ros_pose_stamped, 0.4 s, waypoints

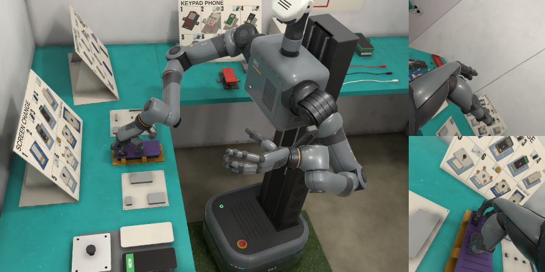R 613 -79 37, -1 1 -100, 93 -38 -1, 22, tips 17 20 108, 26 72 109, 6 44 75, -13 41 67. L 392 318 380, 60 -79 10, -80 -60 -1, 96, tips 17 13 122, 29 -106 124, 6 -107 125, -18 -107 121. Base. Camera 855 1019 1164, -33 -66 -68, -92 39 7
right_pose: {position: {x: 0.6128, y: -0.0794, z: 0.0370}, orientation: {x: -0.829, y: -0.559, z: 0.003, w: 0.006}}
right_gripper: {position: 0.0218}
right_thumb: {thumb_x: 0.0170, thumb_y: 0.0199, thumb_z: 0.1078}
right_index: {index_x: 0.0263, index_y: 0.0723, index_z: 0.1087}
right_middle: {middle_x: 0.0056, middle_y: 0.0441, middle_z: 0.0745}
right_ring: {ring_x: -0.0131, ring_y: 0.0406, ring_z: 0.0666}
left_pose: {position: {x: 0.3921, y: 0.3182, z: 0.3803}, orientation: {x: 0.601, y: -0.302, z: 0.664, w: 0.326}}
left_gripper: {position: 0.0960}
left_thumb: {thumb_x: 0.0168, thumb_y: 0.0126, thumb_z: 0.1220}
left_index: {index_x: 0.0291, index_y: -0.1059, index_z: 0.1235}
left_middle: {middle_x: 0.0056, middle_y: -0.1069, middle_z: 0.1246}
left_ring: {ring_x: -0.0180, ring_y: -0.1070, ring_z: 0.1210}
base: {forward: 0.0000, left: 0.0000, turn_left: 0.000}

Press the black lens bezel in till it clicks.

right_pose: {position: {x: 0.6125, y: -0.0784, z: 0.0213}, orientation: {x: -0.829, y: -0.559, z: 0.004, w: 0.007}}
right_gripper: {position: 0.0216}
right_thumb: {thumb_x: 0.0170, thumb_y: 0.0203, thumb_z: 0.1079}
right_index: {index_x: 0.0263, index_y: 0.0723, index_z: 0.1086}
right_middle: {middle_x: 0.0056, middle_y: 0.0438, middle_z: 0.0742}
right_ring: {ring_x: -0.0133, ring_y: 0.0403, ring_z: 0.0662}
left_pose: {position: {x: 0.3925, y: 0.3181, z: 0.3801}, orientation: {x: 0.601, y: -0.302, z: 0.664, w: 0.326}}
